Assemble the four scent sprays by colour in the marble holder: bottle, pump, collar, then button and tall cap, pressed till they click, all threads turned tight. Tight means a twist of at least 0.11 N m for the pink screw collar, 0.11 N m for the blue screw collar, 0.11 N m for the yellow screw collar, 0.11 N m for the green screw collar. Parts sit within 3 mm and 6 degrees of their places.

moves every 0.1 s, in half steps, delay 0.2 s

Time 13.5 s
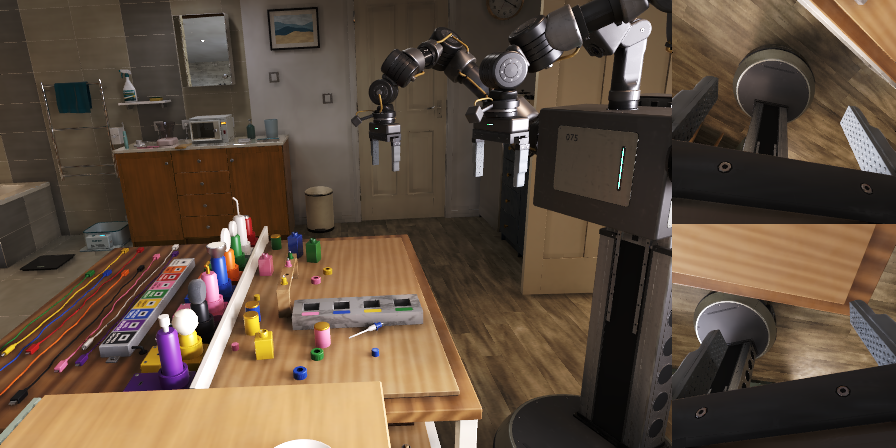C518 R534577608500600500460500592110e583494646 L581564497500600500460500592110e646475475

hold
R500494500 L500494500
R500482500e500482500 L500482500e500482500
R500464500e500464500 L500464500e500464500
R502448500e500450500 L502448500e502450500
R502442500e502448498 L502442500e504448500
R500442498e504448498 L502442500e504450502
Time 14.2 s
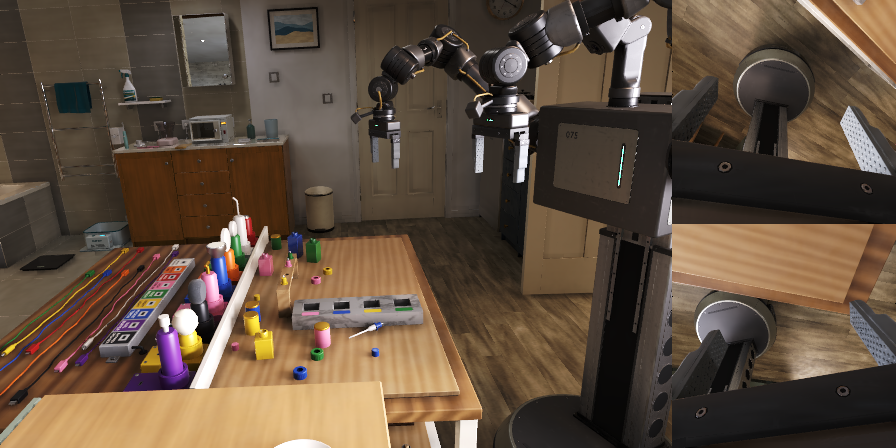C518 R534573608500600500460500592110e583491646 L581561497500600500460500592110e646472476

R500448498e502450498 L500448500e502452500
R500454500e500454500 L500454500e500454500
R500460500e498456502 L500460500e496456498
R500470500e494462504 L500472500e494460498
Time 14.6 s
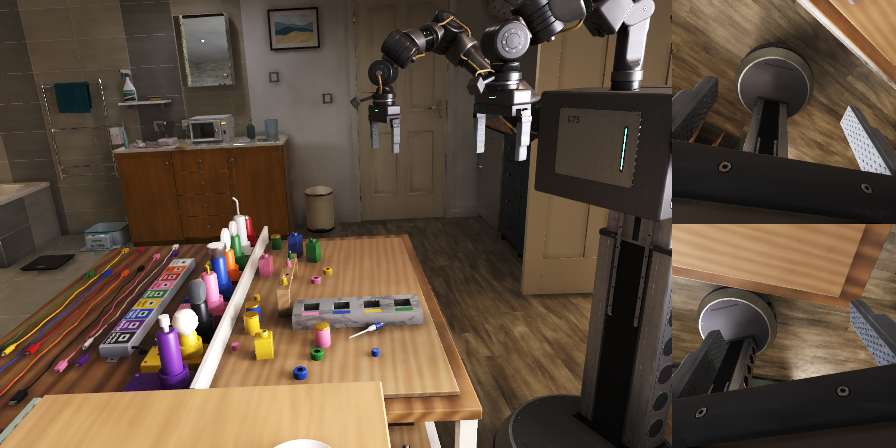C518 R534563608500600500460500592110e584481646 L581550497500600500460500592110e646462476

hold
L500498498
hold
hold
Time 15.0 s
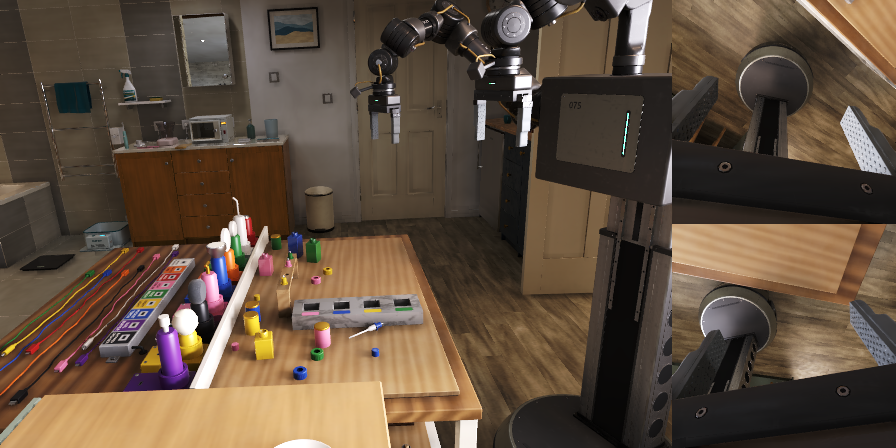C518 R534557608500600500460500592110e583474646 L581544497500600500460500592110e645455475

hold
hold
B505500502
B517500506
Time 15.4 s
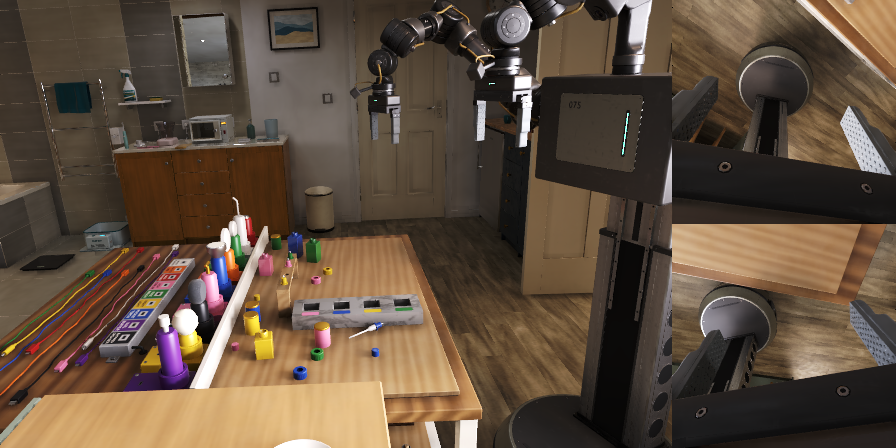C518 R534557608500600500460500592110e583474646 L581545497500600500460500592110e646455475

B531500512
B543501517
B553501521
B561501523
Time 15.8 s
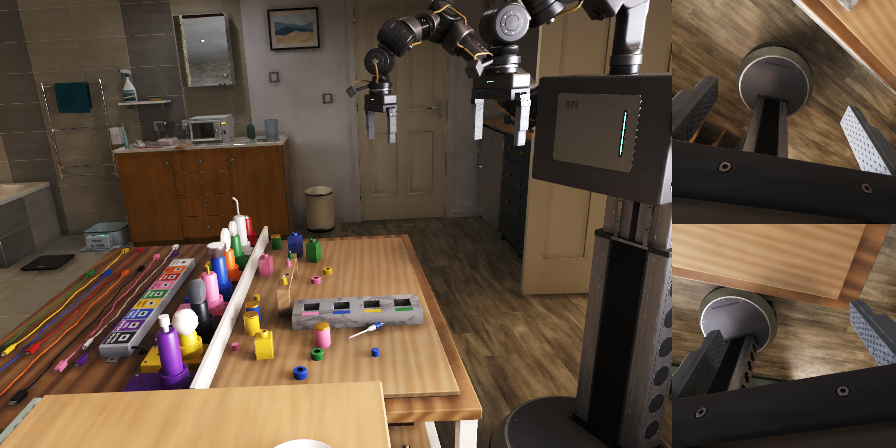C518 R529556604499600500458500591110e576474642 L578544494499600500458500591110e641455472

R498500496 B565501523
B564502525
B560501523
B552501519
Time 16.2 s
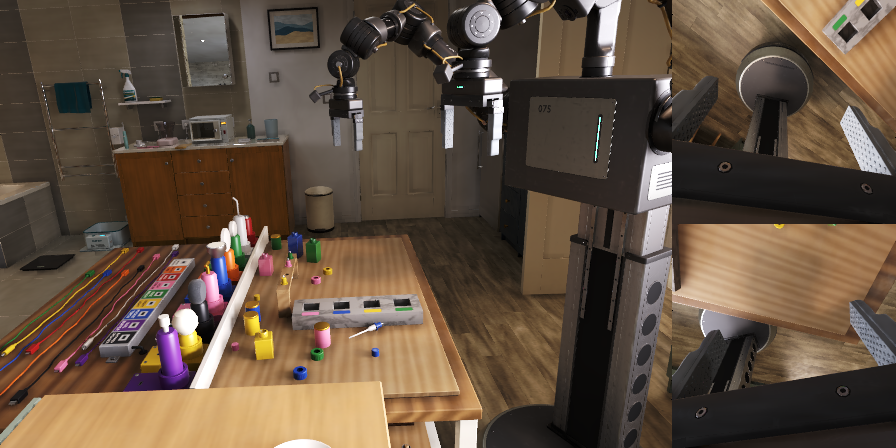C518 R503557582500600500453500588110e549474625 L558545476500600500453500588110e624455460

B543501515
R507496505 B530501513
B516500505
hold
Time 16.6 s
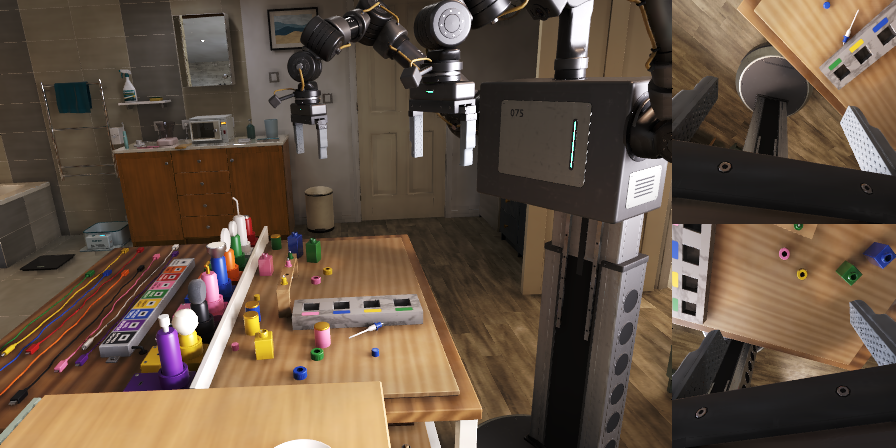C518 R480557561501600500447500585110e524474607 L542545458500600500447500585110e610455447

hold
hold
R500500500
hold
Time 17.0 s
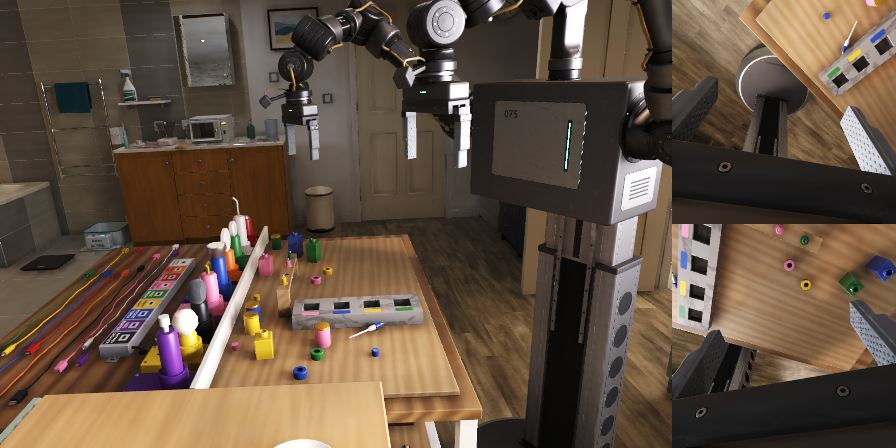C518 R477557559500600500447500585110e520474604 L540545456500600500447500585110e607455444

hold
hold
hold
hold
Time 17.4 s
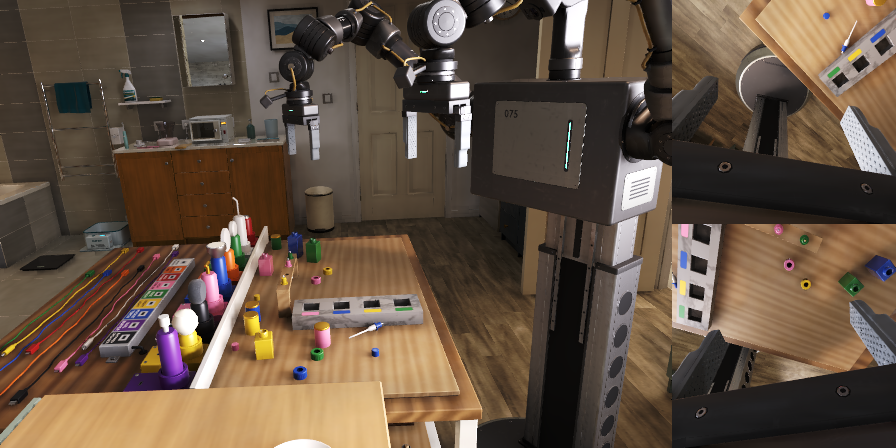C518 R477557558500600500447500585110e520474604 L540545456500600500447500585110e607455444

hold
hold
E497501
E480510
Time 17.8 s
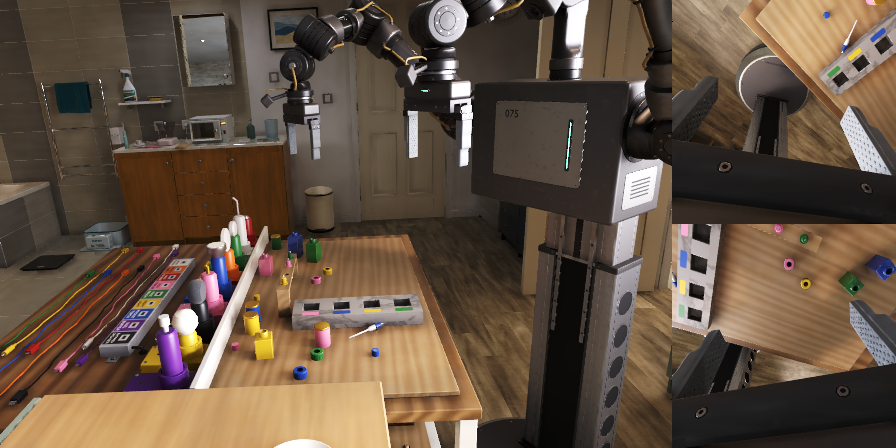C518 R477557559500600500447500585110e520474604 L540544456500600500447500585110e607455444

E454522
E433533
E431534
E451524
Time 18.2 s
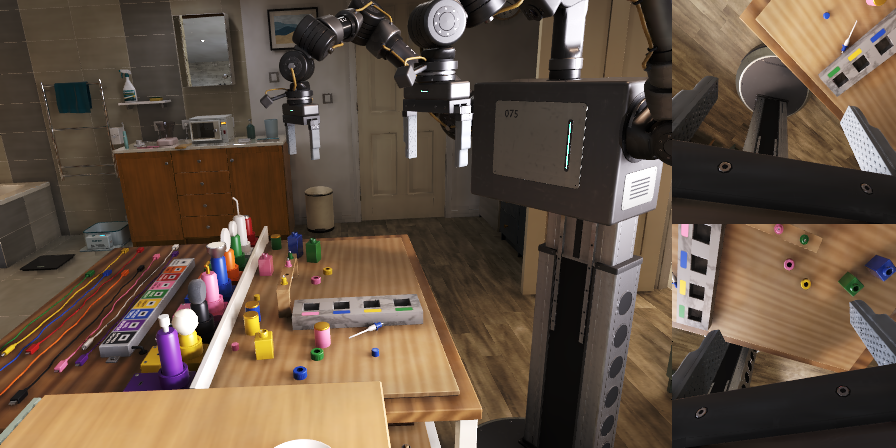C518 R477557559500600500447500585110e520474604 L540545456500600500447500585110e607455444

hold
hold
hold
hold
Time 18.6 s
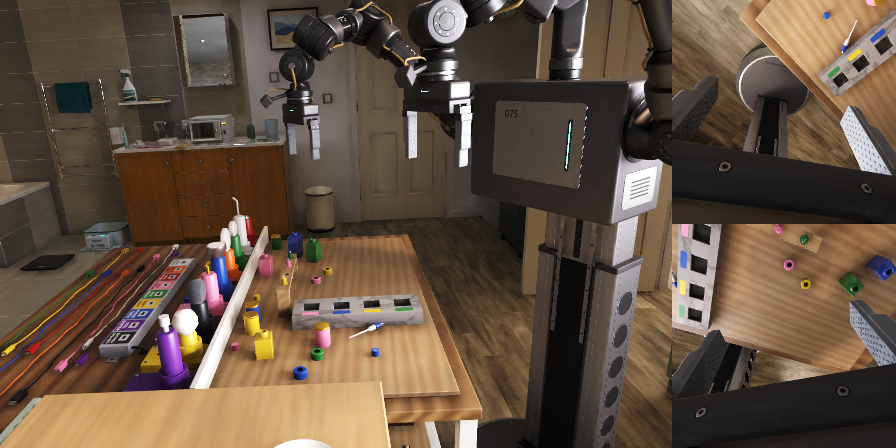C518 R477557559500600500447500585110e520474604 L540545456500600500447500585110e607455444

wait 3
R500498502
R500498504
R499494510498498502500
R498492516494496503500
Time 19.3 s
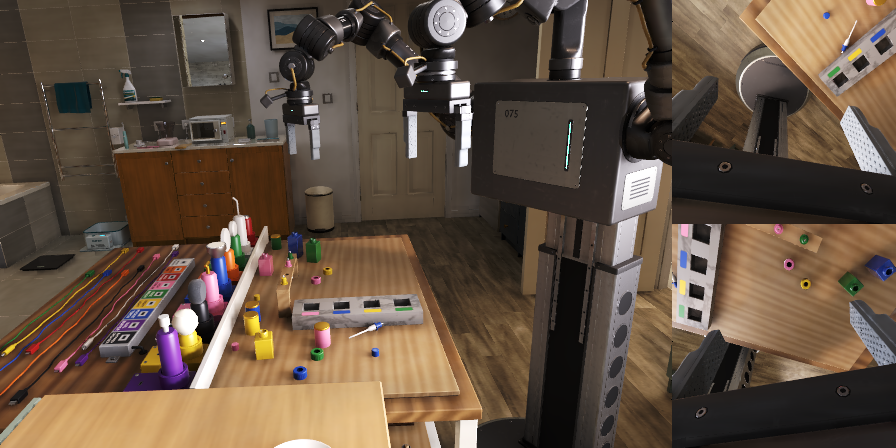C518 R477557559500600500447500585110e520474604 L540545456500600500447500585110e607455444

R496490524492494503500
R497490530492494503500e520502536
R495488535490492505500e526500540
R496488537488490505500e529504547
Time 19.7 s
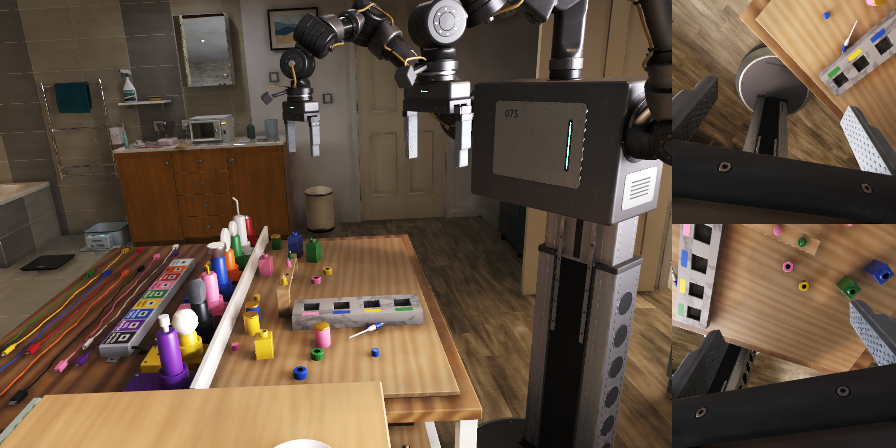C518 R477556561499600497445502583110e522475608 L540545456500600500447500585110e607455444

R498488540489488507500e532512555
R498490544487488507500e532518559
R501494546485486508500e534524563
R500496544483482508500e535530567
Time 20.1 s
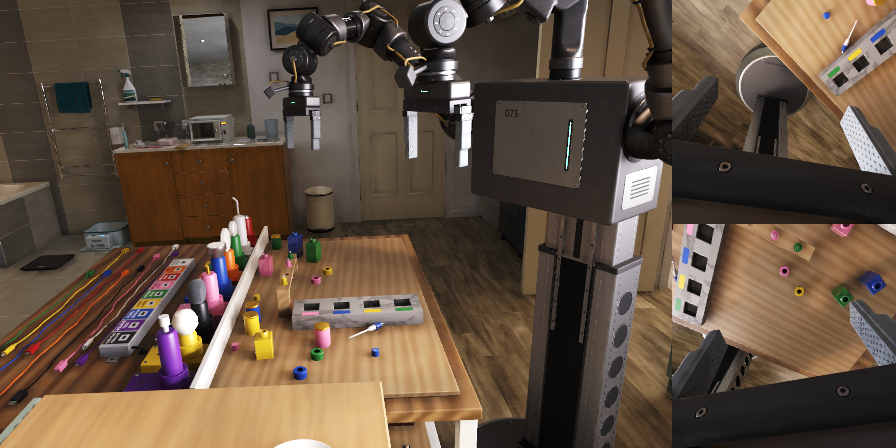C518 R476553568496599490440506580110e527476617 L540545456500600500447500585110e607455444

R502500542481480510500e537536569
R504504538479478512500e535544571
R505512532479474514500e533552569
R506516523477472514500e529560565
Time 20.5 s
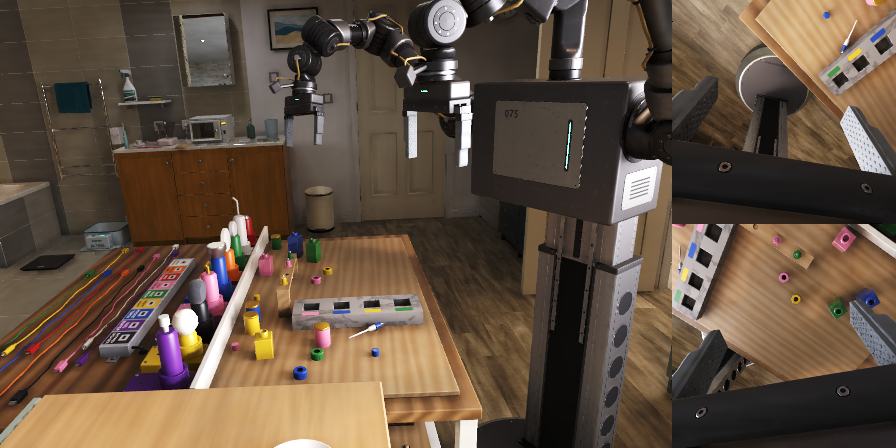C518 R476553578492597476430511570110e533481629 L540545456500600500447500585110e607455444

R506520516476468517500e524568560
R504522504476466517500
R505526491476462521500
R504526479474460523500
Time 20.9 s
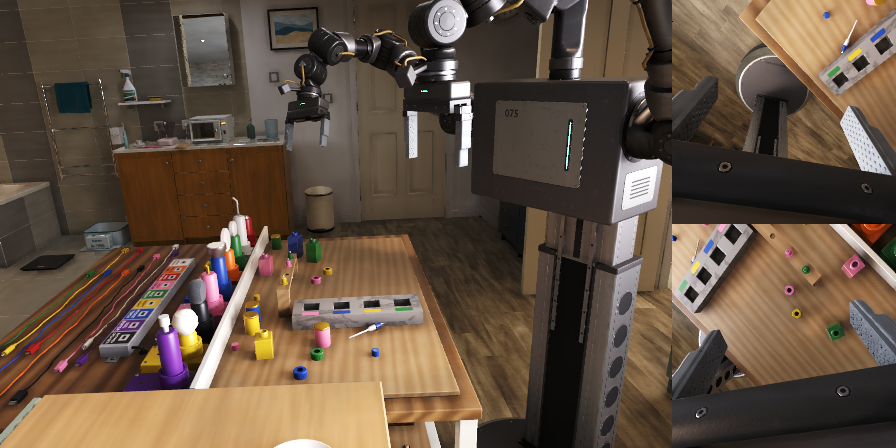C518 R477556582488591459416513553110e539493642 L540545456500600500447500585110e607455444

R505526465472458525500e497592534
R503526453475456527500e486594525
R507538445479452526500e473596515
R514558442484452524500e464594500
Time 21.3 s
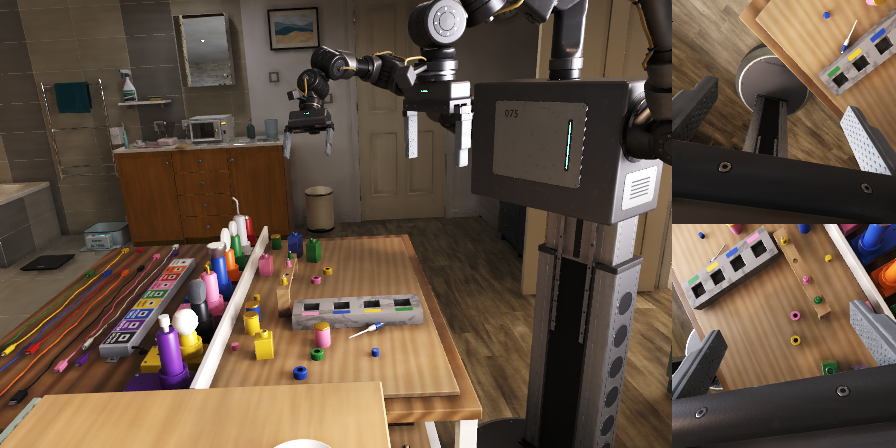C518 R478561578489580441404506527110e541508651 L540545456500600500447500585110e607455444

R522578437490448519500e453590489
R529580429496446521500e443582478
R532576420498442522500e436570464
R536566414499440526500e435560454
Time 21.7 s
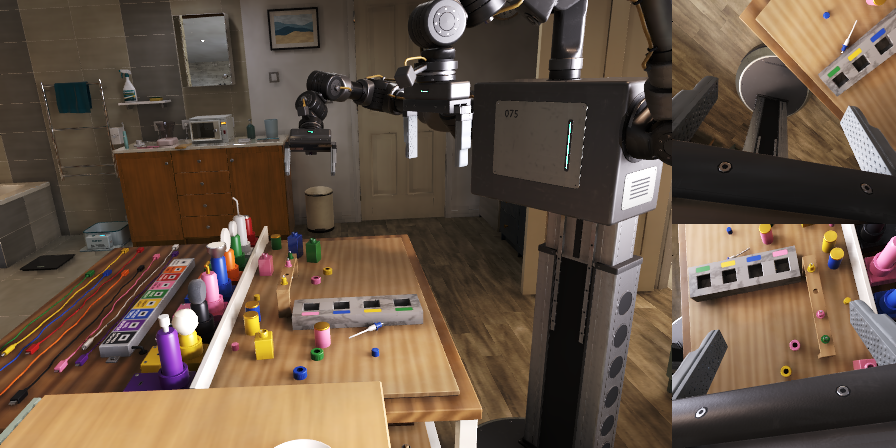C518 R481572567499573431400493494110e535526652 L540545456500600500447500585110e607455444

R538558414501436526500e430550447
R540548416503434528500e430530441
R536538422505434532500e429512435
R537534428505432534500e431498433
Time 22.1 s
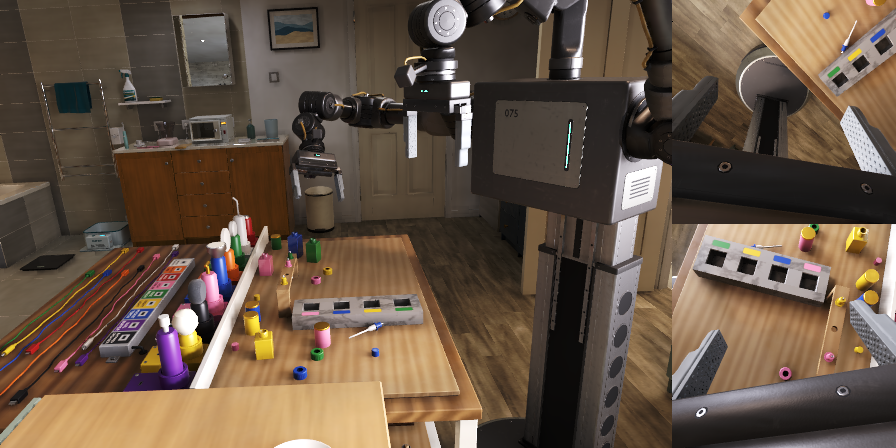C518 R487585551514573434413477456110e522538644 L540544456500600500447500584110e607455444

R534528436508430535500e432482428
R529522451510434535500e443474431
R522516464512436535500e449464433
R517512474513440533500e457458432
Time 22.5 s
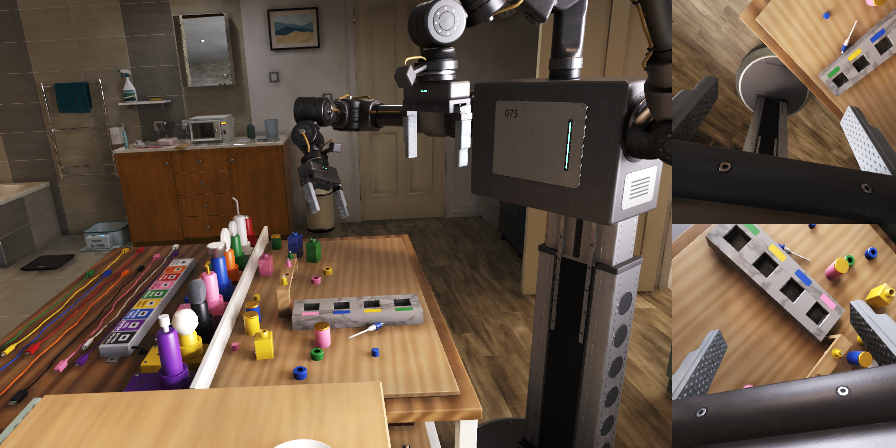C518 R493590539524579443442465427110e509539631 L540544456500600500447500585110e607455444

R510508483515442533500e461450436
R503504494517444532500e470442439
R498500502517448530500e478440444
R493496509519452528500e485434449
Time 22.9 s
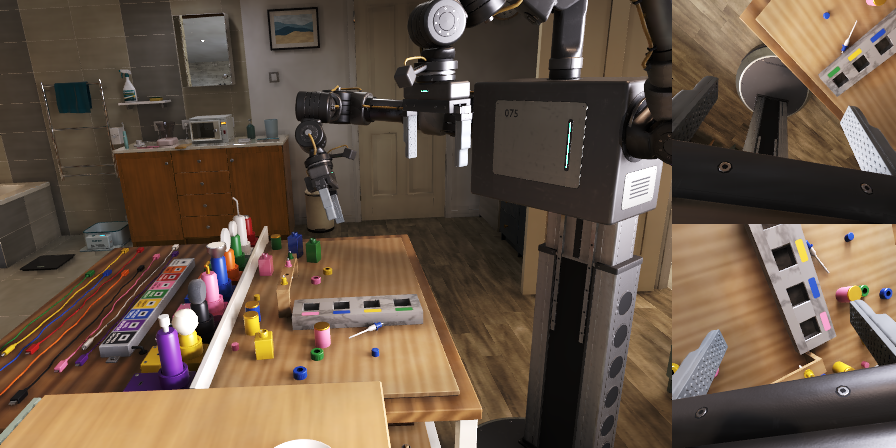C518 R497593533524590463490464407110e501531618 L540545456500600500447500585110e607455444

R487492513519456526500e489440455
R484490518519460524500e494442458
R482488520518464522500e498444464
R482486520516470518500e503446470
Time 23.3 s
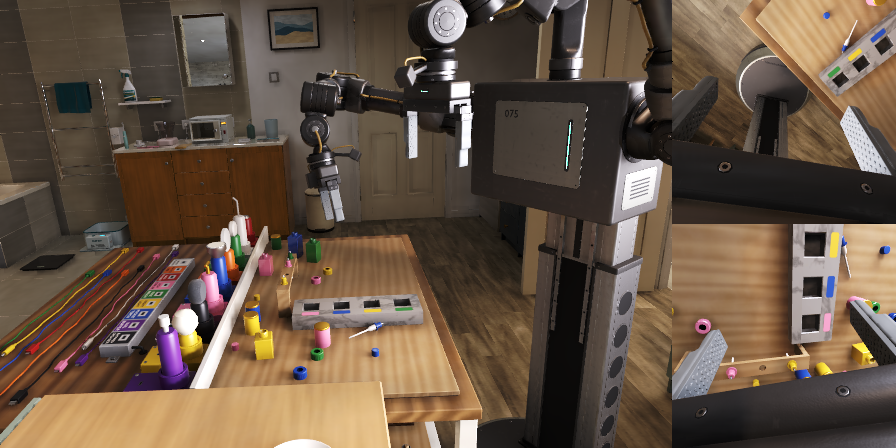C518 R495593534517596479522475406110e497519608 L540545456500600500447500585110e607455444

R482484520516474517500e504456476
R484484520514478515500e506460479
R486486518511482513500e506466481
R487488515509486509500e507470485
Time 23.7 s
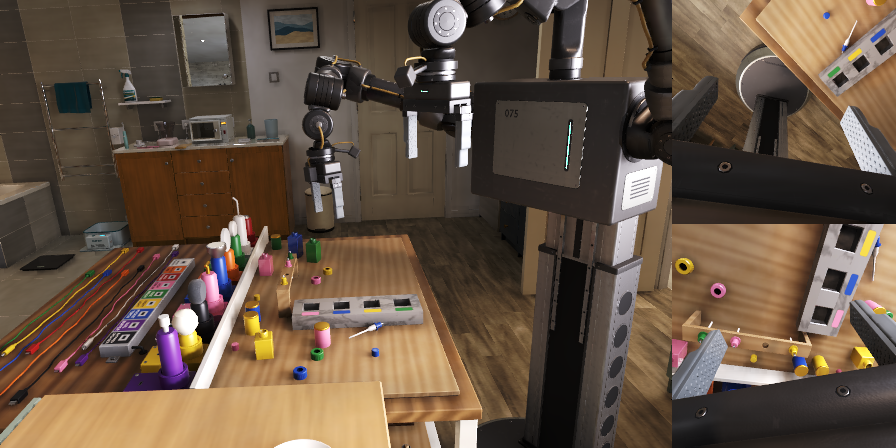C518 R491590539506600493546491412110e497510603 L540545456500600500447500585110e607455444

R491492511509490507500
R495494507
hold
hold
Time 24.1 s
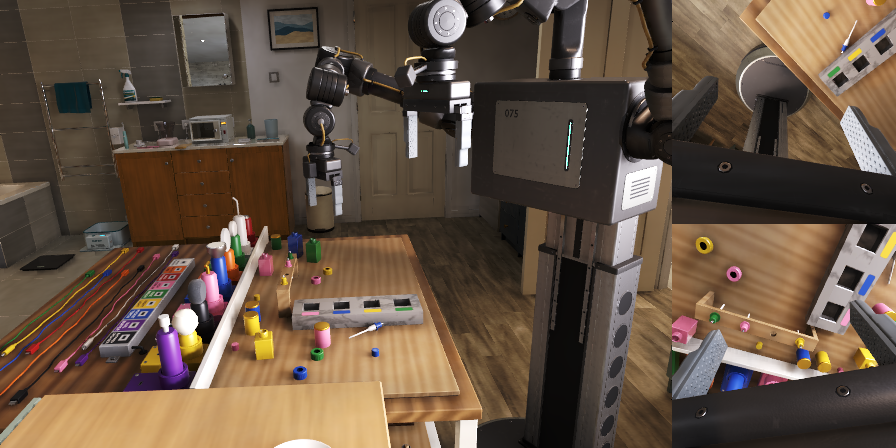C518 R489588541500600500554499416110e498504600 L540545456500600500447500585110e607455444

hold
R496508521500494500460e508496515 L508500495
R492518541500488500460e513498533 L517500488500498500500
R487530570500480500460e518514560 L530500479500494500500e523494474
R485538588500474500460e522534576 L542498474500492500500e530496455
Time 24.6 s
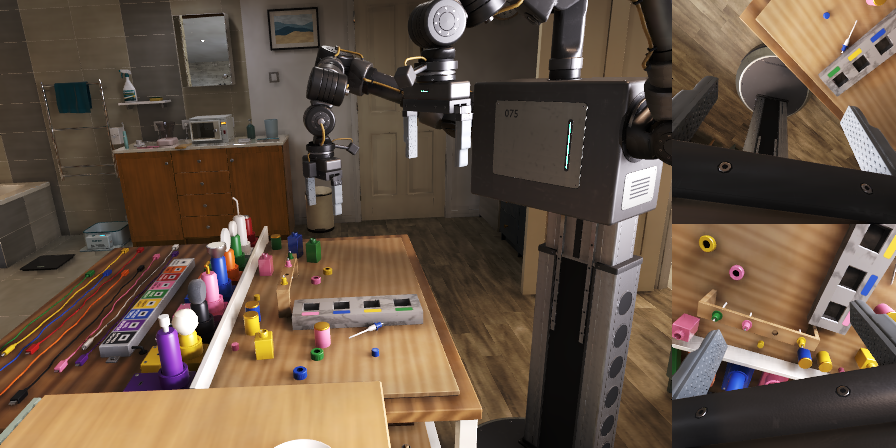C518 R489588542500600500555500416110e499503600 L540545456500600500447500585110e607455444

R482544602500470500464e525548586 L555498464500490500500e538498436
R480546603500470500500e529550586 L564500455500490500500e545502423
R478544603500470500500e533558583 L573500448500488500500e552508414
R478544603500470502500 L579500444500488500500e555514410
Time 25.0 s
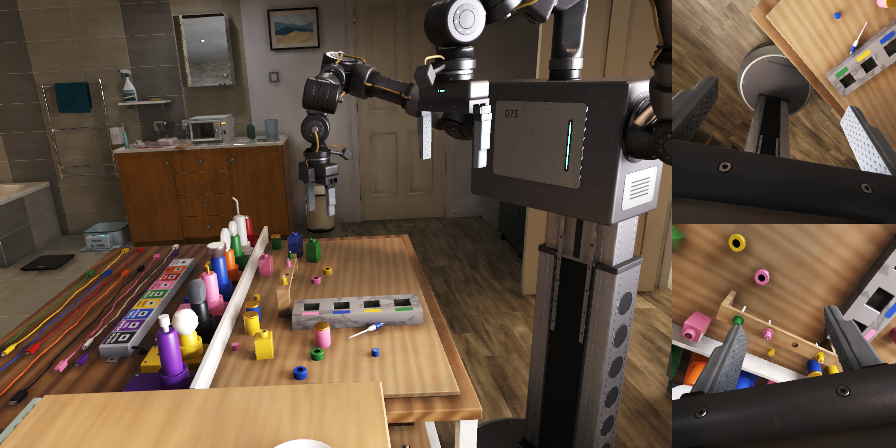C518 R486595557500600500567500426062e503508613 L547545451500600500443500582110e613454437

R480544601500470502500 L579500444500488500500e557520412
R480546603502470502500 L579500444500486498500e558524414
R480548601502470500500 L575500448500486498500e556530418
R480552599502470500500 L569500451500488498500e553534424
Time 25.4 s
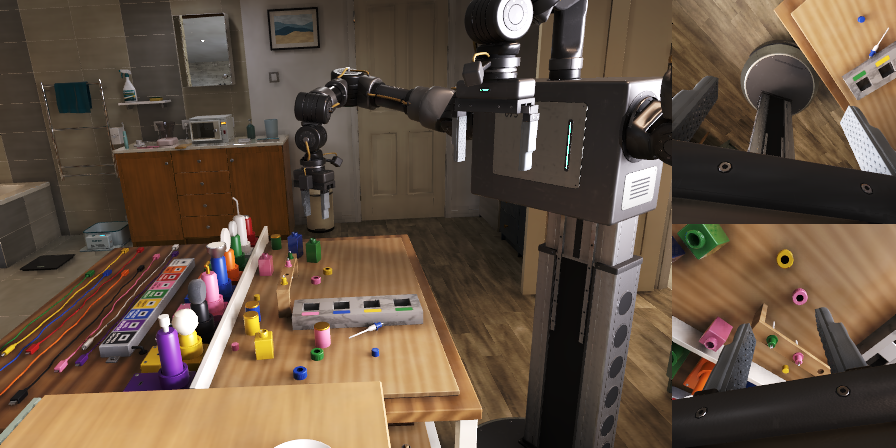C518 R482603577500600499580500440054e509519628 L562545441499600500437499577110e623456420

R481560590500470500500e537562545 L562500456500490498500e550526443
R484568582500472502500e532558537 L552500463500492498500
R490566561500478502500e520542522 L538498474500494500500
R492556539500486502500e509524509 L525500485498496500500e522512480
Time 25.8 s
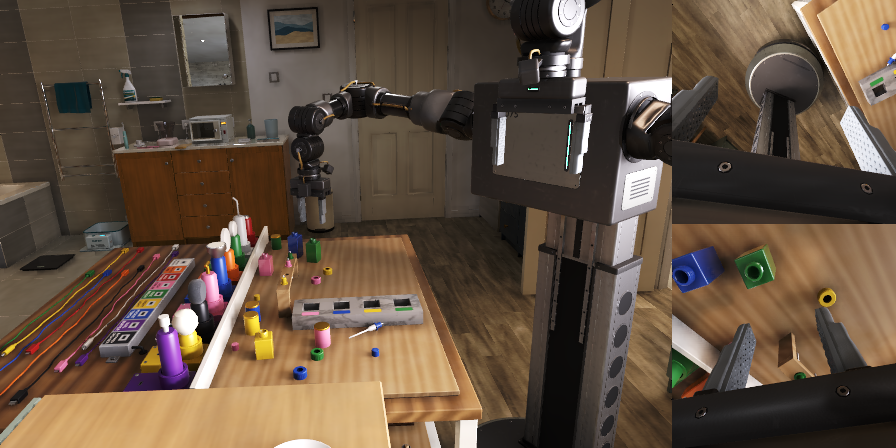C518 R478613595500600499590499457054e517530638 L575545431500600500431499572110e634462405

R496534517 L513500491
R498514502
hold
hold
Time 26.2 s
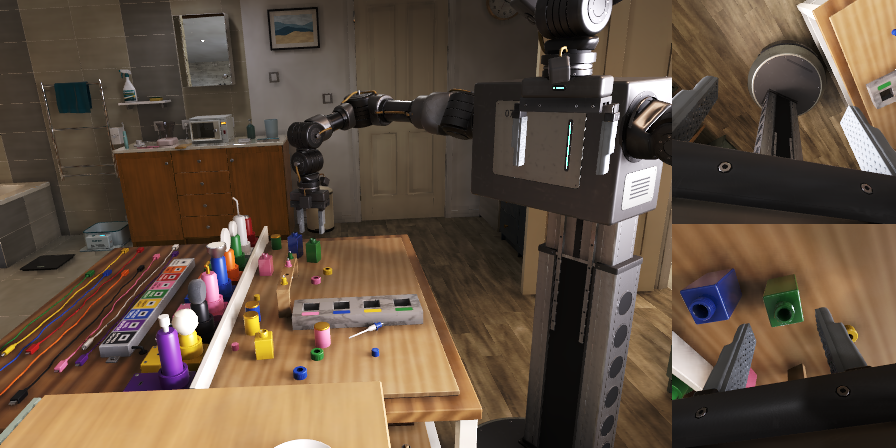C518 R476624604500600499594500467054e519536641 L581544428499600500428500570110e640464401

hold
hold
R500516500502502500500
R500532502502504498500
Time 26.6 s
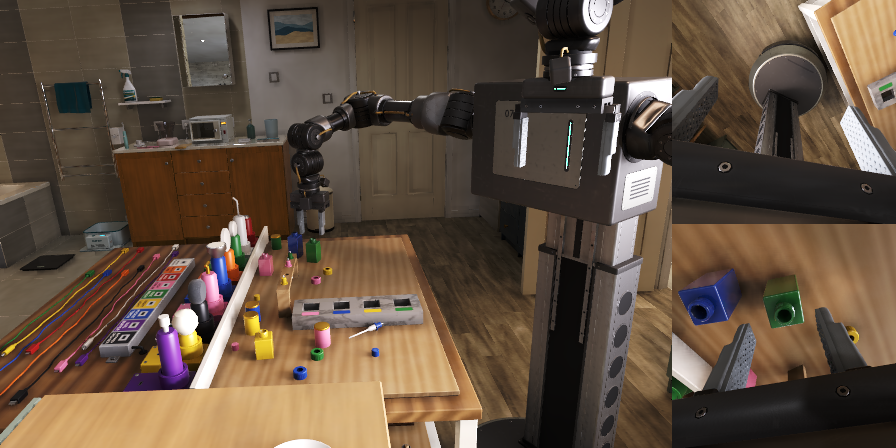C518 R476624604500600499594500467054e520536641 L581545427500600500428500570110e639464401

R502550502
R502552502500502500500e491516493 Le498500500
R502546500
R500532500
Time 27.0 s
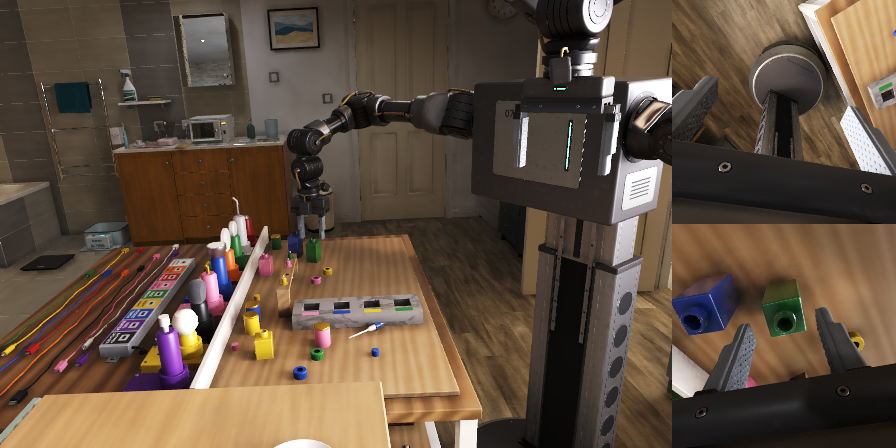C518 R476629604501600500594499465054e518536640 L581545427500600500428500570110e639464401

R500516498
hold
R500500500
R500500500500500500460
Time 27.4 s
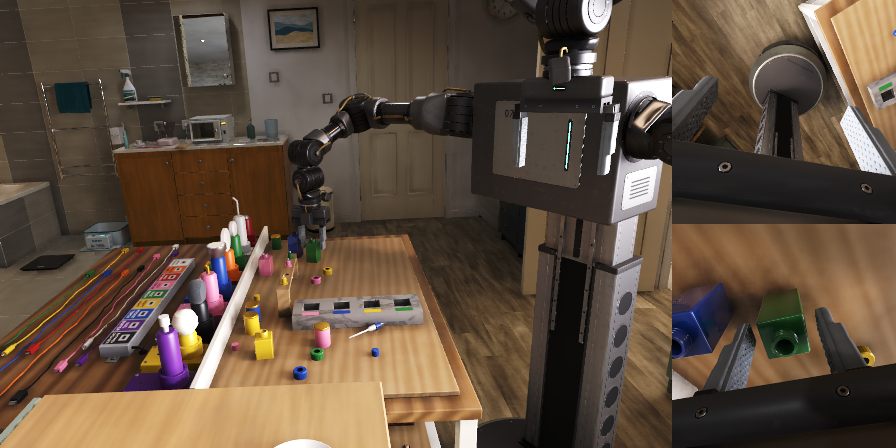C518 R477636604500600500594500465054e517538639 L581545428500600500428500570110e639464401

R500500500500500500460
R500500500500500500460
hold
hold
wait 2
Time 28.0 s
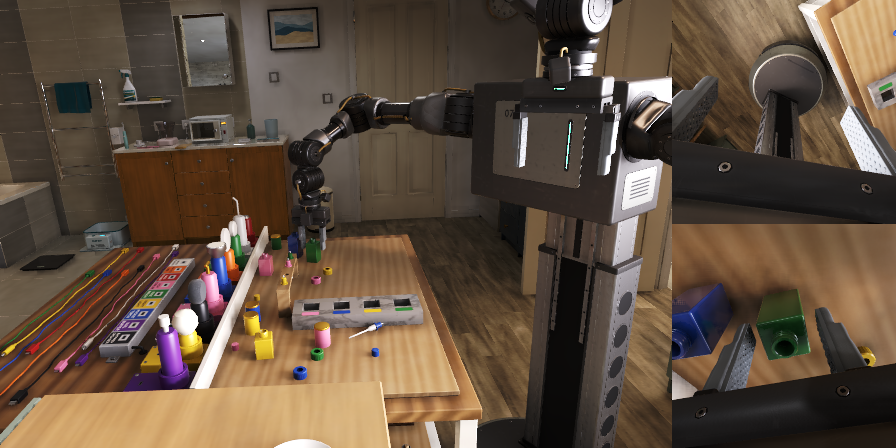C518 R477637604500600500594500465054e517538639 L581545427500600500428500570110e639464401

R500500500500500500460
R500500500500500500464
hold
hold
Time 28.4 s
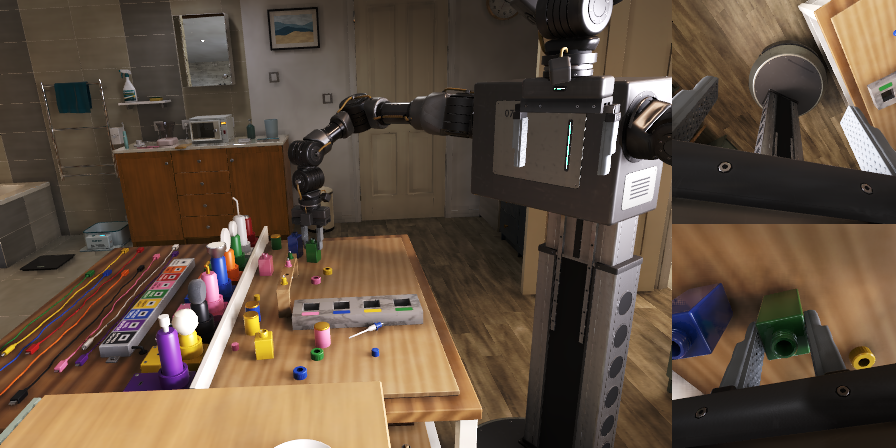C518 R477637604500600500594500465035e517538639 L581545427500600500428500570110e639464401

hold
R502478496500498500500
R507456487500496500500
R522440462500494500500
R540442436500492500500
R553458410500488500500
R558476398500488500500
